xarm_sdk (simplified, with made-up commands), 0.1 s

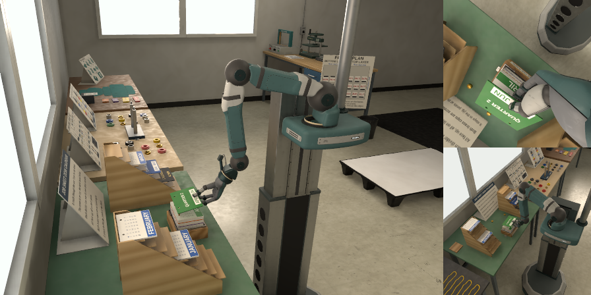R -62 -468 972, -14 -96 -26, -5 27 -96, 0, tips 15 40 124, 21 52 125, 5 53 124. Base. Camera 1225 -831 1750, -87 32 -38, 33 94 2
arm.set_servo_cartesian([-61.8, -467.9, 972.3, -104.9, -5.1, 173.1])
arm.set_gripper_position(0)
arm.move_thumb(14.5, 39.7, 123.6)
arm.move_index(20.6, 52.1, 124.6)
arm.move_middle(4.5, 52.8, 124.3)
base.move(0.0, 0.0, 0.0)

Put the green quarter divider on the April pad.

arm.set_servo_cartesian([-61.8, -468.0, 964.2, -104.8, -5.2, 173.0])
arm.move_thumb(17.5, 58.7, 115.6)
arm.move_index(19.9, 42.1, 120.4)
arm.move_middle(4.8, 46.9, 121.4)
base.move(-0.1, 0.0, 0.0)
